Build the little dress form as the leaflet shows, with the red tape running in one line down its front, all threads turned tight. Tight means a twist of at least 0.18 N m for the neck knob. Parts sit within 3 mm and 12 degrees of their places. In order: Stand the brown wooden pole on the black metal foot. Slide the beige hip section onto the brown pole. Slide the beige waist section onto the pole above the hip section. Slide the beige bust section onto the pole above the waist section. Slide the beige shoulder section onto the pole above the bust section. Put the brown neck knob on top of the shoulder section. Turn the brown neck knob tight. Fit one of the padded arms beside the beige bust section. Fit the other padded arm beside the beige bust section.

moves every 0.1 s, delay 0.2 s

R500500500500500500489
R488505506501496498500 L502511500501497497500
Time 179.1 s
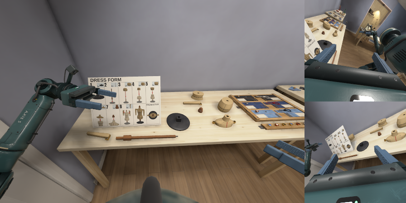C537 R586573290456521587586537534110e578606190 L461559325598514488492474404110e389588268

R470512515502489495482 L506529500503492492500
R459516520503485493500 L508541500504488489500
R455517521503484493486 L508542500504487488500
R453517520503483493500 L504537499505487488500
R454518520503484492486 L499529498505488488500
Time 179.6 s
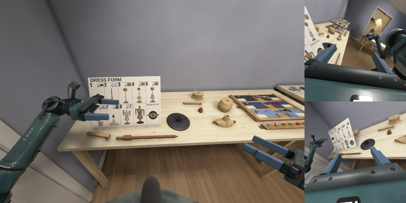C537 R573579296444523580582530549083e579608194 L463571325600502501502478402110e391597259

R455518520503484492500 L492520497505487491500
R455518520503484493487 L485512497505485495500
R456518519503484493500 L478501497505484498500
R455518519503484492494 L472491496505484500500
R455518519502484492500e506506545 L467485495506484500500
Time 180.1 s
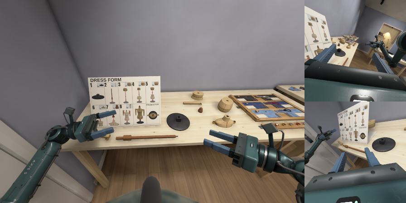C537 R548589308426528561566516573054e585612208 L459583324595485526524486404110e399609238

R455518518501484491500e502506548 L464483495506484500500
R455519518500485490500e498504551 L465486495506484500500
R456519518500485489500e494501552 L469492495505484500500
R456518517499485489500e489499552 L474502496502484503500
R456518516499486489500e484497551 L478512497497485506500
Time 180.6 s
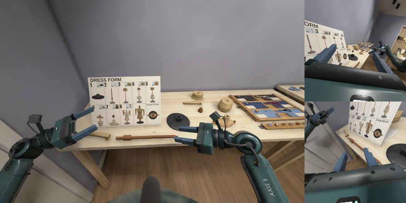C537 R523599318417540538544505590050e587615232 L441576322583481552553496415110e398608222

R455518517499486489500e479496551 L482521497494486508500
R455518517500486489500e475493549 L485529497493486508500
R456517516500486489500e472489546 L488533498493486508500
R455517516499485488500e469486545 L488535498493486508500
R456517516499485489500e466483543 L491526498495490506500
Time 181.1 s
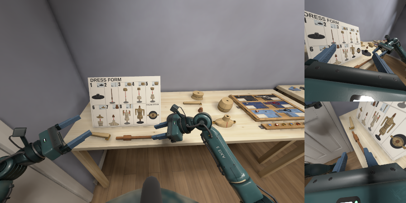C537 R499609327419557515519500598050e578614258 L430586320567495574574498433110e400606207

R456518517500486489500e463480540 L496512499498495503500
R468513512500490491500
R485505506500495496500
hold
hold
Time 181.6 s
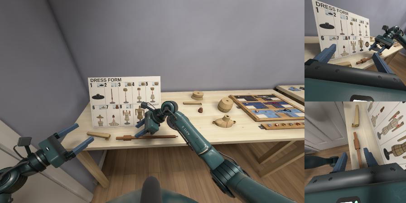C537 R479617334430571496495500600050e561605280 L428595320557503582582500443110e402604200

R499502500 L500500500
R494510501500501500500
R489519501
R485522501500501500500
R484521501
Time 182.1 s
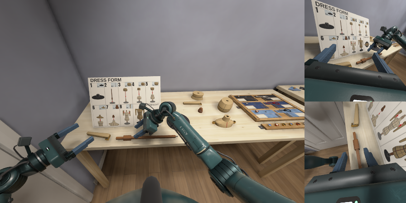C537 R478620335430571497495500600050e560605280 L428595320557503582582500443110e402604200

R483518501
R481516500
R481514499
R482514499
R489509500
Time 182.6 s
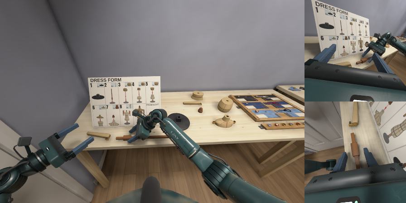C537 R468630335430571497496500600050e554606279 L428595320557503582582500443110e402604200

hold
hold
hold
R500503500e498503496
R499505500
R500500500
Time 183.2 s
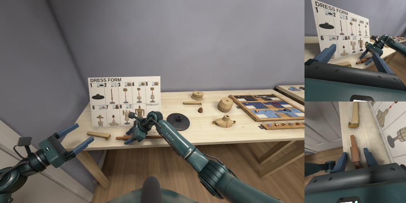C537 R465633335430571497496500600050e550605279 L428595320557503582582500443110e402604200

hold
hold
hold
hold
hold
R500499500
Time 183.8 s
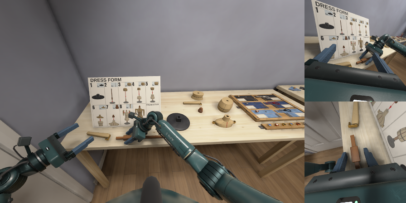C537 R465633335430571497496500600050e550606279 L428595320557503582582500443110e402604200

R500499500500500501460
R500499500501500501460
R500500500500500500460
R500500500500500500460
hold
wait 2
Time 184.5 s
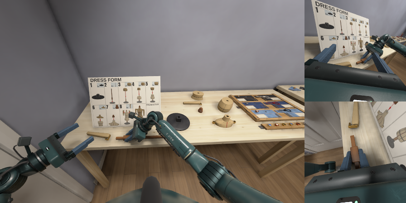C537 R465633335429570497496500600022e550606279 L428595320557503582582500443110e402604200

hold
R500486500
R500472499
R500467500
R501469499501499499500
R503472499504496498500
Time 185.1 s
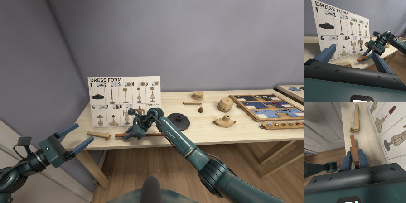C537 R465625335429570498496500600022e550605280 L428595320557503582582500443110e402604200

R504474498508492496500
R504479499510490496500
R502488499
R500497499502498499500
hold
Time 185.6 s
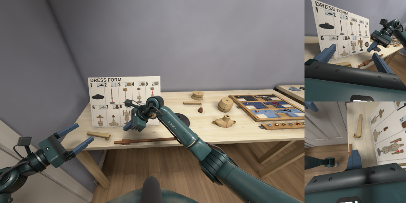C537 R466611334433574498485489598000e552599286 L428595320557503582582500443110e402604200

hold
R513506496496502501525
R526512491493504503540
R532516489492505503540
R528514490492504503540
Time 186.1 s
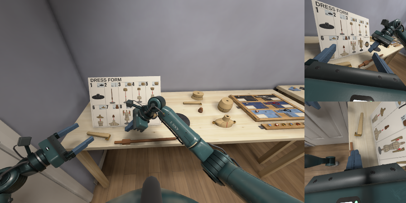C537 R470613333433574497486491599004e554600286 L428595320557503582582500443110e402604200

R517508494495502502533
hold
R500500500
hold
R498502500
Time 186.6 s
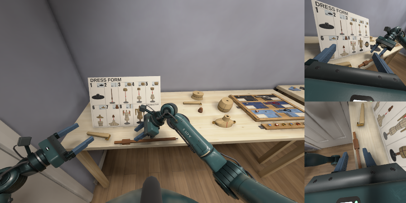C537 R479617329429571494492500600049e563605279 L428595320557503582582500443110e402604200

R491511501499501500500
R484520502e486504496
R479522501
R478520499
R478519498
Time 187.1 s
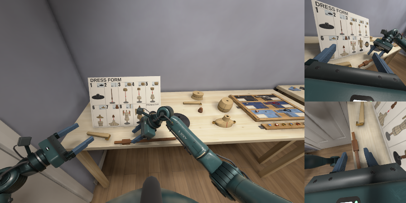C537 R474623330429571494492501600050e560606278 L428595320557503582582500443110e402604200

R480517498
R488511499
R496503500
hold
hold
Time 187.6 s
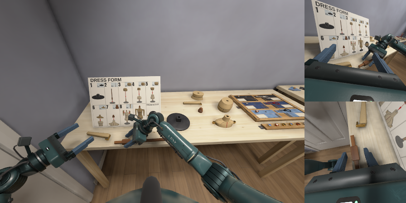C537 R465632329430571494492501600050e553607277 L428595320557503582582500443110e402604200

hold
R500502500
R500504500
R500506500
R500505500
R500505500
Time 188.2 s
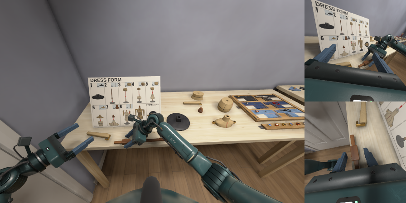C537 R465632329430571494492500600050e553607277 L428595320557503582582500443110e402604200

R500505500501500500500
R500500500500500500500
hold
hold
hold
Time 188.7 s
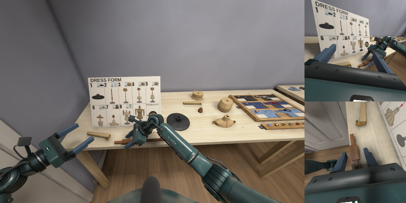C537 R465633329429570495492500600050e553607277 L428595320557503582582500443110e402604200

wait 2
R500499500
R500499500500500499460
R500499500500500500460
R500499500500500500460
R500500500500500500460
R500500500500500500467
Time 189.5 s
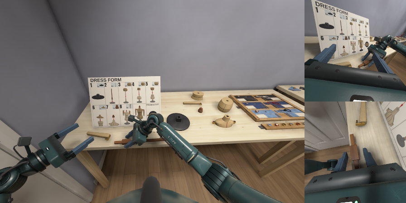C537 R465633329430571494492500600042e553607277 L428595320557503582582500443110e402604200

hold
hold
hold
R500487500
R501473500
R501467500
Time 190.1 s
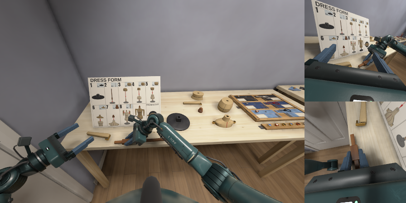C537 R465633329430571494492500600021e553607277 L428595320557503582582500443110e402604200

R501469500501499499500
R502471500505496498500
R503474499509492497500e500490511
R504477499511490496500e500490511
R504477499512489496500
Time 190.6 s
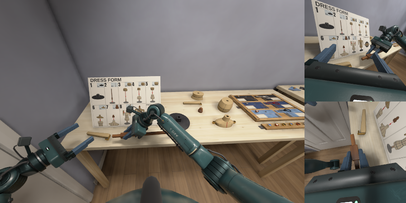C537 R466617329431572495490497599021e554603282 L428595320557503582582500443110e402604200

R505479500512488495500
R505478500512488495500
R505478500511489495500
R505478499511489496500
R505478500512489496500
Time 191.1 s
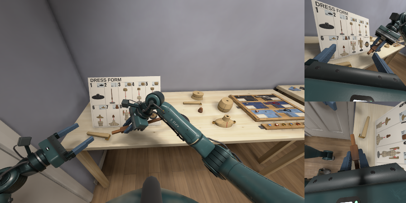C537 R468605329438578498469478592021e555596289 L428595320557503582582500443110e402604200

R505479500512489495500
R505478500512489495500e499485510
R505478500512489495500
R504478500512489496500
R504480501511489496500
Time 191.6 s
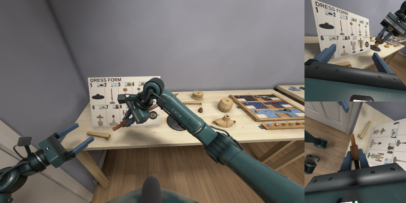C537 R471593329445583503448463577021e556588296 L428595320557503582582500443110e402604200

R503487501507493497500
hold
hold
hold
hold
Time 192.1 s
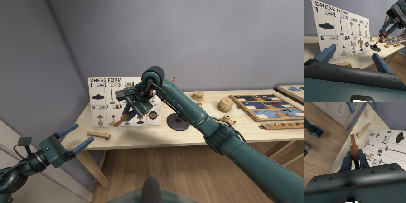C537 R472584329449585508436455562021e556581300 L428595320557503582582500443110e402604200

B500498501
B501495503
B501493504
B501491505
B502488506
B502486508
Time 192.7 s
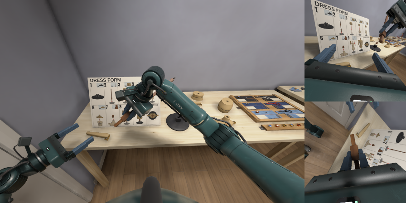C537 R472585329449585508436455562021e556581300 L428595320557503582582500443110e402604200

R501500500 B502484509
B503481511
B503479512
B503478513
B503476513
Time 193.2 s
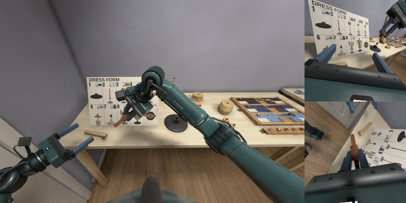C537 R472584329449585508436455562021e556581299 L428595320557503582582500443110e401604200

B504474514
B505472516
B505470517
B505469518
B505467518
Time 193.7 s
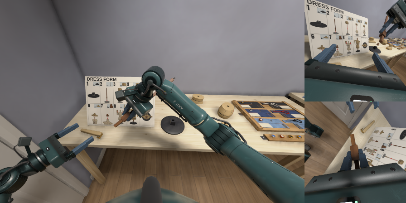C537 R472585329449585508436455562021e555581299 L428595320557503582582500443110e401604200

B505466519
B505465520
B505463521
B506462521
B506462521
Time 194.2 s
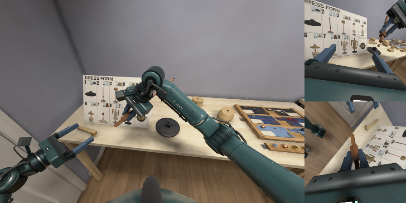C537 R473584329449585508436455562021e555581299 L428595320557503582582500443110e400604201

B506462522
B506461522
B506460522
B506460523
B506460523
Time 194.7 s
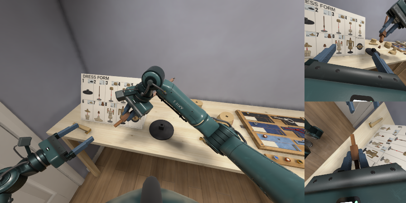C537 R472584329449585508436455562021e555581299 L428595320557503582582500443110e400604201

B506460522
B507460522
B507460523
B506460523
B506461522
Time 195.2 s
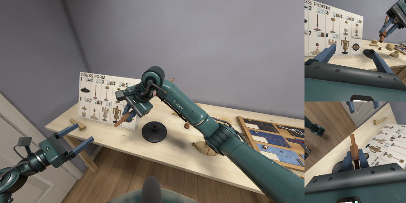C537 R472584329449585508436455562021e555581299 L428595320557503582582500443110e400604200

B506462521
B506463521
B505464521
B505465520
B505466519
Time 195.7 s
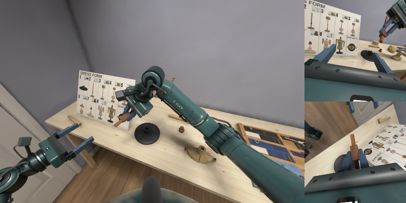C537 R472585329449585508436455562021e555581299 L428595320557503582582500443110e400604200

B505467518
B505468518
B505470517
B504472516
B504474514
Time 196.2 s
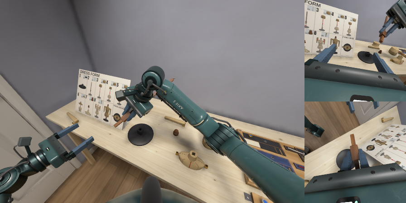C537 R472584329449585508436455562021e555581299 L428595320557503582582500443110e400604200

B504476513
B503478513
B503480512
B502482510
B502484509
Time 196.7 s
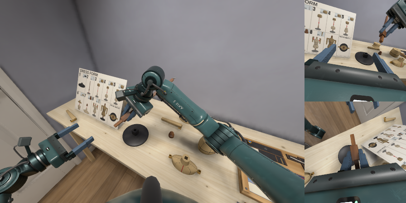C537 R472585329449585508436455562021e556581299 L428595320557503582582500443110e401604200

B502486508
B502488506
B501491505
B501493504
hold
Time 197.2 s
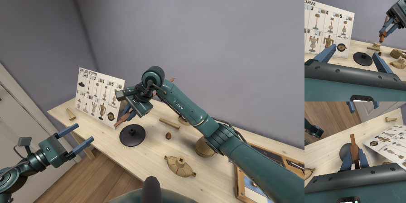C537 R472585329449585508436455562021e556581299 L428595320557503582582500443110e402604200

B500498501
hold
hold
hold
hold
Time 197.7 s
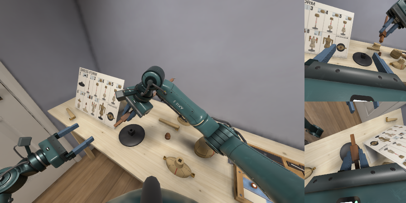C537 R472584329449585508436455562021e556581300 L428595320557503582582500443110e402604200

R502503500505495498500
R503507500511490496500
R504509501513488495500
R504509501513488495500
R504508501513488495500
R504508500513488495500
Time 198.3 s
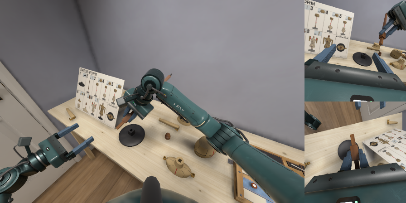C537 R474587330451586513427452548021e559581300 L428595320557503582582500443110e402604200

R504508500512489495500
R503507501512489495500
R503507501513488495500
R504508500513488496500e508502498
R504508500512488496500e508503497
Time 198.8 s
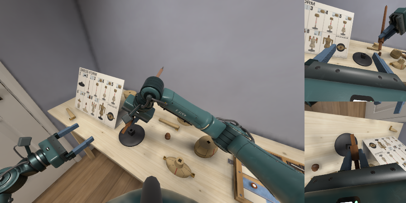C537 R476591330456587523415451519021e563580300 L428595320557503582582500443110e402604200

R503508501512488495500
R503507501513488495500
R503507500513488495500
R503507500513488496500
R503507501513488496500
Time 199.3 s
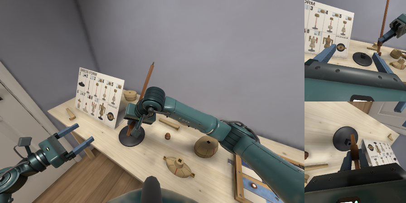C537 R477596330457584534410459488021e568580299 L428595320557503582582500443110e402604200

R503508501513489495500
R503507500513489495500
R503507500512488495500
R503507500512488496500
R502507500512488496500
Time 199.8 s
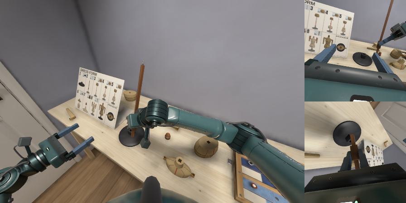C537 R479600331456578544412474459021e574579298 L428595320557503582582500443110e402604200

R502507500513488495500
R502507500513488495500e510502496
R503507500512489496500
R502504499507494498500
hold
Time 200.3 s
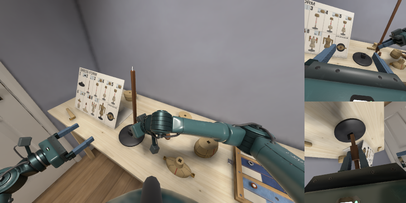C537 R480604331452571551423495436021e580579297 L428595320557503582582500443110e402604200

R499500500500500500500
hold
hold
hold
R494501510
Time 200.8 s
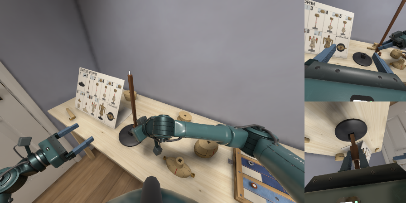C537 R481605331451569553427500432021e581579296 L428595320557503582582500443110e402604200

R487502519499499500500
R484503522
R484502521
R485502521500500500500
R486503520
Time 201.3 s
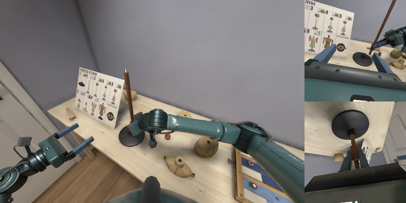C537 R476606338451570552427499431021e577578298 L428595320557503582582500443110e402604200

R491502513
R497500504500500500500
hold
hold
R500500500500498500500
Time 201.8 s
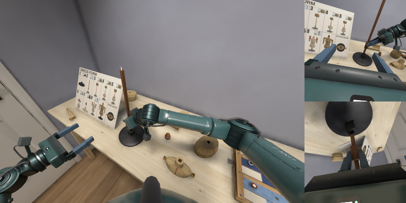C537 R471607345451570552427499431021e570577300 L428595320557503582582500443110e402604200

R500502499500492499500
R500505499500486499500
R501506500499487500500
R501505500499492501500
R500505499500496500500
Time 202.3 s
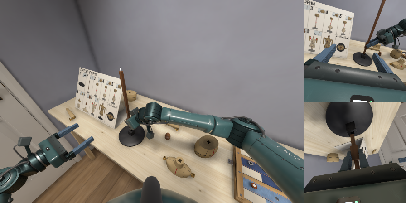C537 R471608345445571544437500422021e572575301 L428595320557503582582500443110e402604200

R500506499
R500508499
R500511500
R500500501500500500500
R500501500
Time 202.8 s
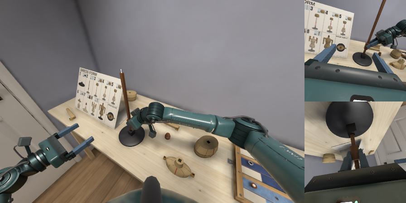C537 R471609345442570542442500419021e574575301 L428595320557503582582500443110e402604200

hold
hold
R500501500499500500500
hold
R500500500499501500500
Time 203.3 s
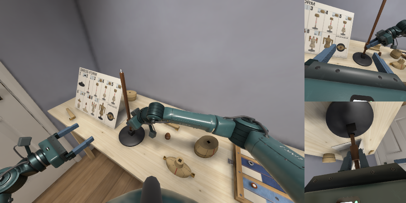C537 R471609345442570542442500418021e574575300 L428595320557503582582500443110e402604200

R501499498498502499500
R501498497498502499500
R501497498
hold
hold
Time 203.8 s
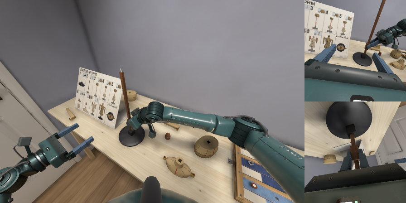C537 R471608344443571541440498420021e574574301 L428595320557503582582500443110e402604200

hold
R500501501
R500503501
R500505500
R500505500
R500507500
R500509500
